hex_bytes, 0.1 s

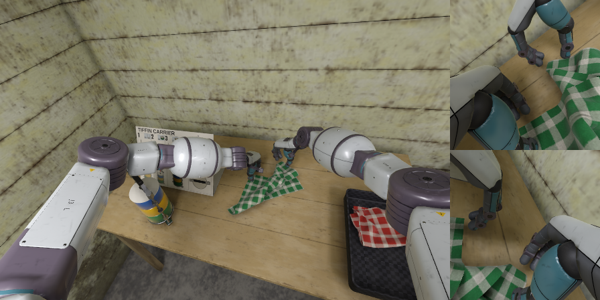R 162 820 713, -1 100 0, -55 -1 84, 42, tips 21 27 153, 30 89 155, 6 89 155. L 14 825 654, -1 100 0, -40 -1 -92, 42, tips 21 -27 153, 30 -89 155, 6 -89 154. Base. Camera 858, -11 70 71, 99 15 0

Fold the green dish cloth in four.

80A803852800800800A698008008008008008008008008008017FB845800800800A57800800800800800800800800800800800800
